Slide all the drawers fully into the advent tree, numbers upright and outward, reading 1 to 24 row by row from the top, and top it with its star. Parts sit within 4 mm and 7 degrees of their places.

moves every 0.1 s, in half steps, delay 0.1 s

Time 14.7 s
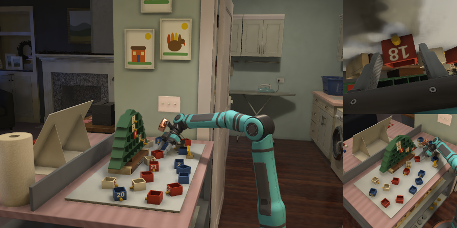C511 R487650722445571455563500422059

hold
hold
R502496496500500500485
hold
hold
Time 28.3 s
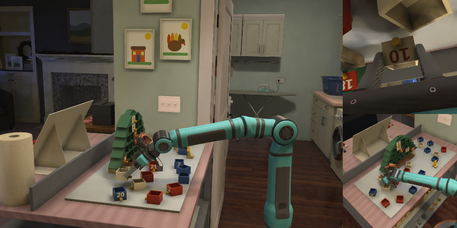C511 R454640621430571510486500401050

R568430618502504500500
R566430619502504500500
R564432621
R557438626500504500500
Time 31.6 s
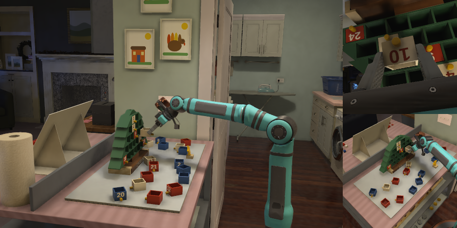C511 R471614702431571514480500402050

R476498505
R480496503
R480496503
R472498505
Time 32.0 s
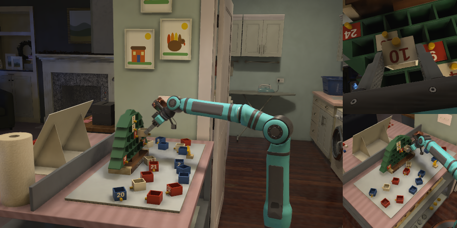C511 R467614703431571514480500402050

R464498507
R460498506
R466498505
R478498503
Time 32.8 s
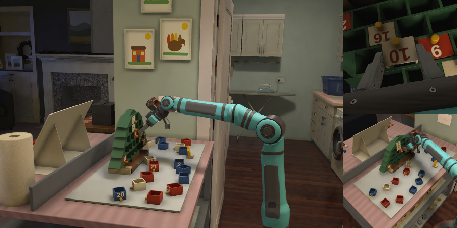C511 R459614705431571514480500402050

R504498498500502500508
R518500495
R532500493
R536500491
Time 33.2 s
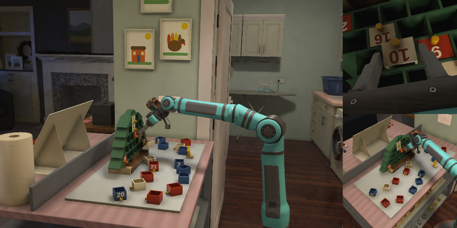C511 R460614705431571515479500402058

R528498493
R514500494
R506498498500500500463
R500496498
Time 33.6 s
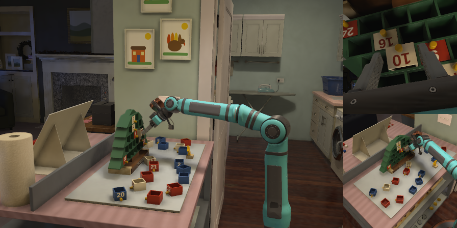C511 R465615704431571515479500402055

R496496500
R484496501
R476498505
R472498505
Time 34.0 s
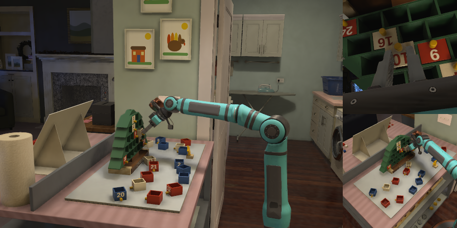C511 R462614704431571515479500402021

R474500505
R480498503
R488496502
R494496500
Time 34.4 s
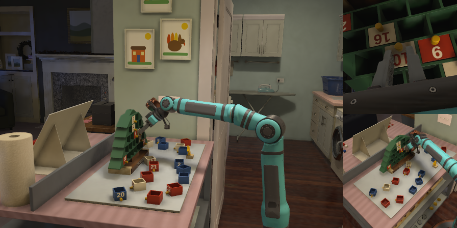C511 R458615705431571515479500402021

hold
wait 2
R514500496500502500500
R526502491500508500513
R547512477500520500500
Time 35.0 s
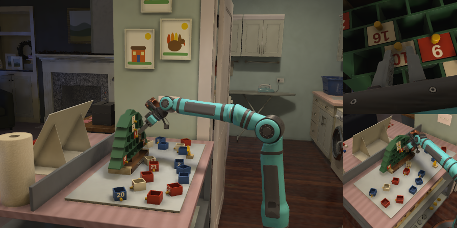C511 R458615705431571515479500402021

R557524463500534500527
R560544450500548500500
R555558441500560500511
R546568436500566500500
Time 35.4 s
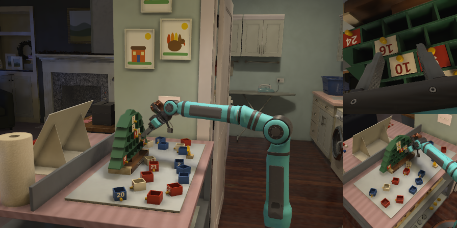C511 R467620699435571528459500409062

R541570434500568500500
R536572436500566500500
R535574439502566499500
R532574443502564499500
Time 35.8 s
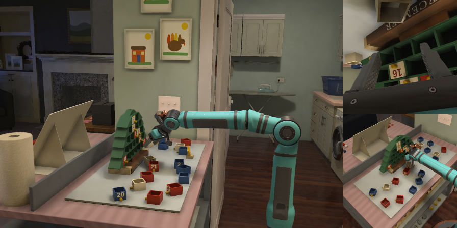C511 R474632688451571550428500430064

R526562453500552500500
R518546469500536500500
R511526483
R507512493499508499500
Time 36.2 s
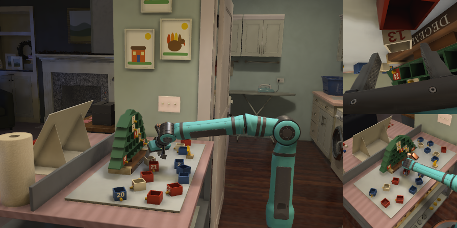C511 R478642681467570563412500453064

R504502498
hold
hold
hold
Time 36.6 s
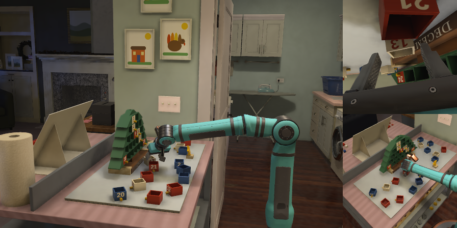C511 R478644680468571563411500455064

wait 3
R499504507
R497512513
R492526522500502500500
R488534526500502500495
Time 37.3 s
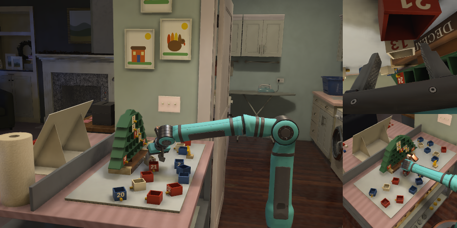C511 R478645682468571563411500455064

R488534526
R490526521
R495514512
hold
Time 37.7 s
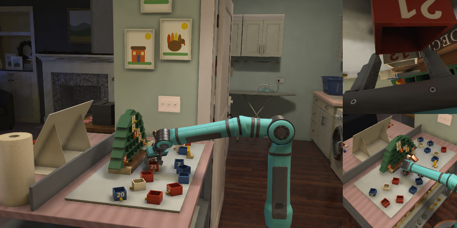C511 R475651686469571563410500456064

R502500501
hold
R503498500500500500486
hold
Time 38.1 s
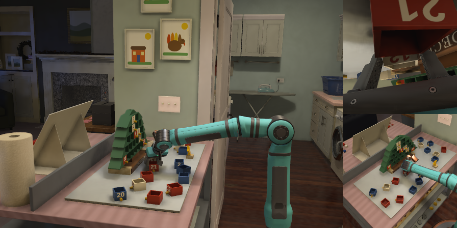C511 R475651686469571563410500456051

hold
hold
R503498500500500500493
R503498500500500500504
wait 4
R500468500
R500438500
R503412500
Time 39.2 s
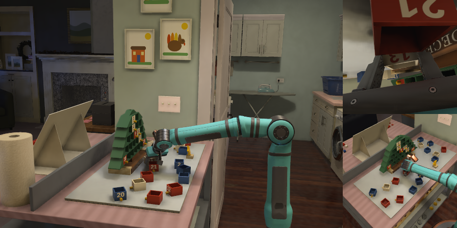C511 R475649686469571563410501456050

R503408500
R503434500
hold
R503488500
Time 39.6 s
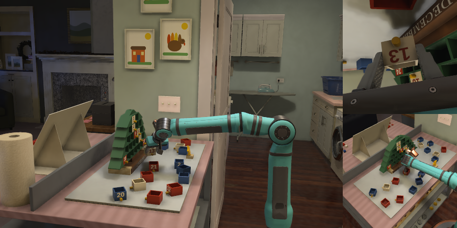C511 R475636686469571563410500456050

R503496500502500501500
R503496500
hold
hold
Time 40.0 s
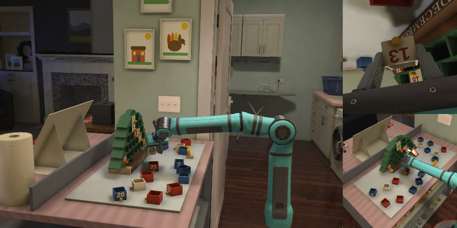C511 R475635686469571564410500456050

R500496494500494500500
R498492487500486500500
R492484475500468500500
R488476462500450500500
R485470449500430500500
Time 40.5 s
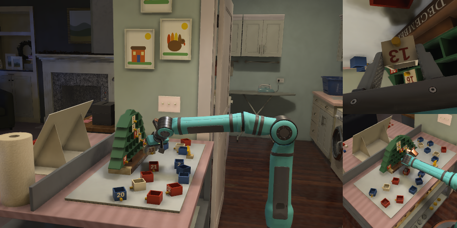C511 R474634683460571558418501443050

R481466439499418501500
R479462436498414501500
R475462438499416503500
R471466449499426503500
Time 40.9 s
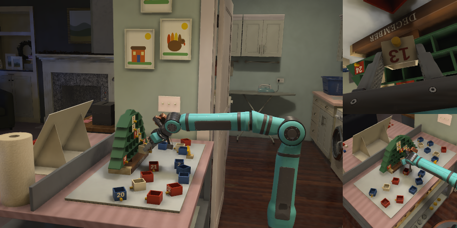C511 R471629674441572537447501415050

R471472460499440502500
R474480476498460502500
R479488487500478502500
hold
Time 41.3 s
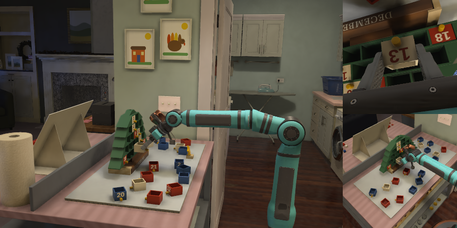C511 R466625668432571516477500403050

R496496498
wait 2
R492498502
R482498501
R474498503
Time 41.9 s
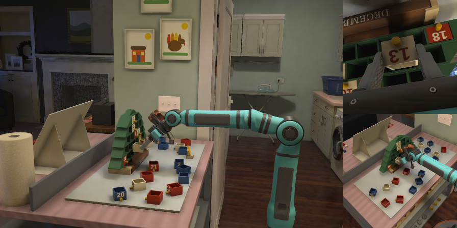C511 R465625668431571515480500402050

R476498503
R478498503
R480496505
R472496505
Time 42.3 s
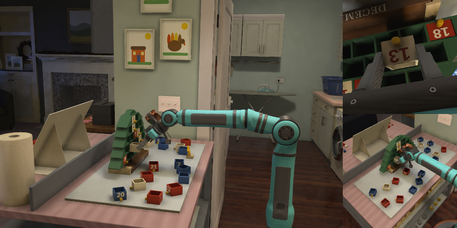C511 R460625668431571515479500402050

R464496507
R462498507
R466498507
R480498505500500500500
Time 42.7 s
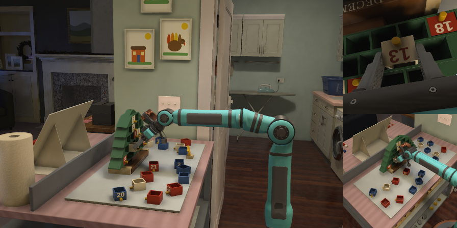C511 R455625669431571515479500402050

hold
R498498500
hold
hold
R502498500500500500510
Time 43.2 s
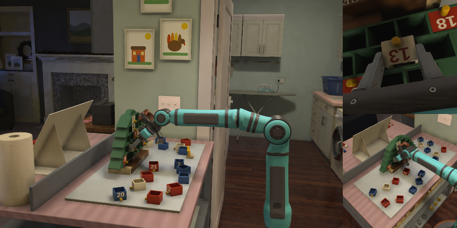C511 R452625670431571515479500402050

R502496500500500500508
hold
hold
R512498498
R528500493
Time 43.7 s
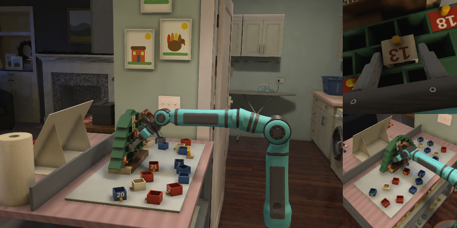C511 R452625670431571515479500402058

R538502491
R536500491
R524500495
hold
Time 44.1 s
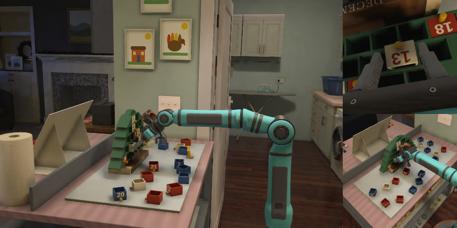C511 R457626669431571515479500402058

R502498500500500500463
R498498502
R490498502
R480498503
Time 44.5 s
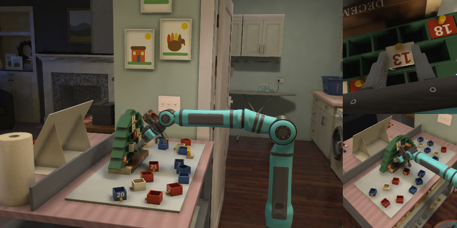C511 R457626669431571515479500402021

R472498505
R470498507
R476496505
R484498503
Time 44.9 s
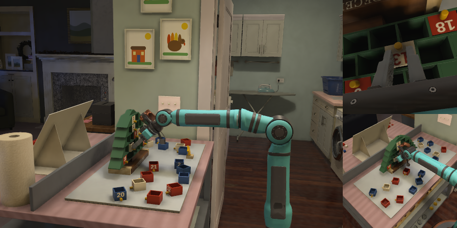C511 R453626670431571515479500402021

hold
R498496500
R500496500
hold
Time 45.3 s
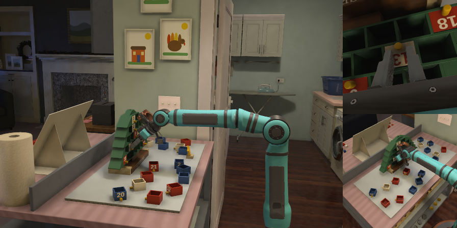C511 R451626670431571515479500402021

hold
R514498496500504500500
R526500493500510500510
R548504488500524500500
R562508481500540500523
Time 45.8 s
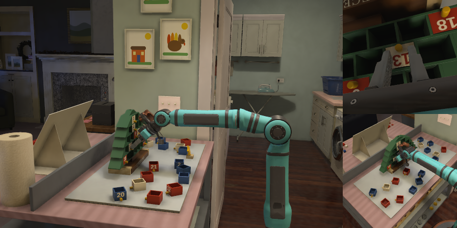C511 R454626669432571518475500403031

R568518477500556500500
R566522473500566500500
R561530474500574500513
R559534472500582500500
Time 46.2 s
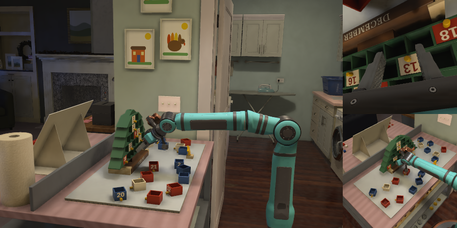C511 R465630665442571540443500418062

R558536472500590500503
R559540470502596499500
R559542469502594499500
R554542473501586499500
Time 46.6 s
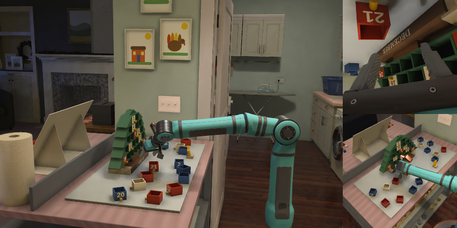C511 R474636660469571564410500457065

R546538479501570498500
R533532486499550497500
R522524491499532497500
hold
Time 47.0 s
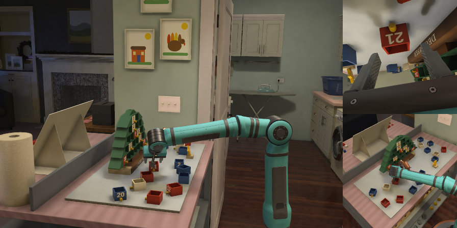C511 R480642658491570571401500487065

hold
hold
hold
hold
R502506507
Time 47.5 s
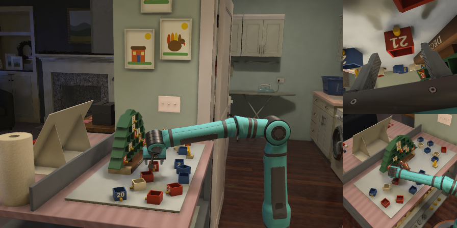C511 R481643657495571571400501492065

R502514513
R501526523
R498534531500502500494
R498534531
